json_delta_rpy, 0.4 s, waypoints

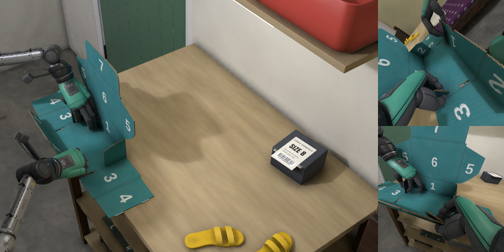R 450 -89 845, 12 50 -85, 99 -3 12, 9, tips 14 33 124, 21 57 123, 4 57 126, -13 56 122, -28 56 109. L 566 109 823, 12 12 -98, -4 99 12, 23, tips 16 -41 123, 20 -53 122, 2 -104 126, -12 -107 122, -29 -105 102. Base. Camera 142 -1146 1978, 41 60 -68, 83 -56 0

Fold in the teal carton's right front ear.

{"right": {"position": {"x": -4.4, "y": -17.2, "z": -6.0}, "rotation": {"roll": -2.2, "pitch": -5.5, "yaw": -3.4}, "grip": 0.41, "thumb": {"thumb_x": 0.9, "thumb_y": -16.1, "thumb_z": 0.5}, "index": {"index_x": 0.0, "index_y": 22.2, "index_z": 2.1}, "middle": {"middle_x": -0.2, "middle_y": 18.0, "middle_z": -0.9}, "ring": {"ring_x": 0.5, "ring_y": 14.6, "ring_z": -0.6}, "little": {"little_x": 0.0, "little_y": 19.1, "little_z": 0.0}}, "left": {"position": {"x": 0.1, "y": 4.1, "z": -15.8}, "rotation": {"roll": 3.0, "pitch": 1.2, "yaw": 0.6}, "grip": 0.08, "thumb": {"thumb_x": 0.5, "thumb_y": -15.6, "thumb_z": -6.4}, "index": {"index_x": -0.4, "index_y": 11.8, "index_z": -6.3}, "middle": {"middle_x": -1.9, "middle_y": 1.3, "middle_z": 1.8}, "ring": {"ring_x": 0.1, "ring_y": 0.0, "ring_z": 0.0}, "little": {"little_x": 0.3, "little_y": -0.3, "little_z": 0.0}}}
